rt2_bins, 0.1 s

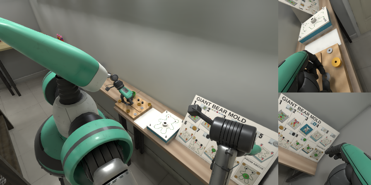R 338 -400 369, 0 0 -100, 100 0 0, 96, tips 15 -12 123, 21 106 124, 4 106 125, -13 107 122, -28 104 102. L 370 301 53, 1 0 -100, -43 90 0, 7, tips 18 -31 107, 18 -61 109, 6 -44 69, -10 -40 62, -21 -40 56. Base. Camera -12 -479 810, 42 68 -60, 83 -55 -3

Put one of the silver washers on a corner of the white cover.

0 128 128 128 128 128 128 0 128 128 128 128 128 128 128 128 128 128 128 128 128 128 128 136 114 130 128 128 128 246 128 128 128 128 128 128 128 128 128 128 128 128 128 128 128 128 128 128
